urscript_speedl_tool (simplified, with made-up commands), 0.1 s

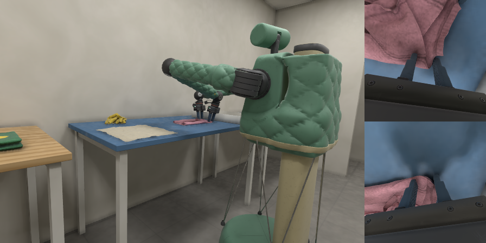R 167 224 1780, 9 98 -20, 72 7 69, 34. L 244 223 1684, -20 97 11, 72 7 70, 34. Base. Camera 1040, 1 14 99, 100 -4 0

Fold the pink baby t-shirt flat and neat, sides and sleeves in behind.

right: speedl(in_tool([-0.007, -0.016, 0.002, 0.00, 0.00, 0.00]), a=5)
right: rq_move(189)
left: speedl(in_tool([-0.004, -0.012, 0.002, 0.00, 0.00, 0.00]), a=5)
left: rq_move(189)
set_base([0.000, 0.000, 0.00])
